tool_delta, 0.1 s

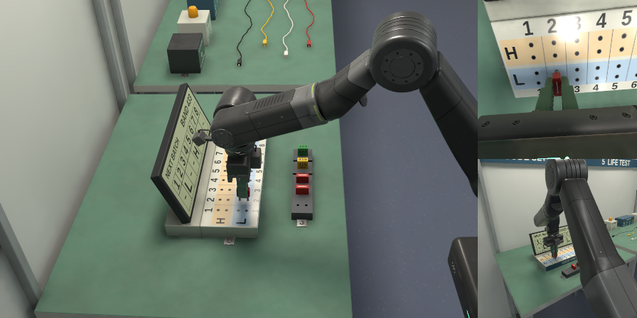R -48 878 945, 0 100 0, 10 0 100, 11. Base. Camera 947, -4 64 77, 100 7 0

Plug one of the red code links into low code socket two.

R499500517500500500489 B500500500
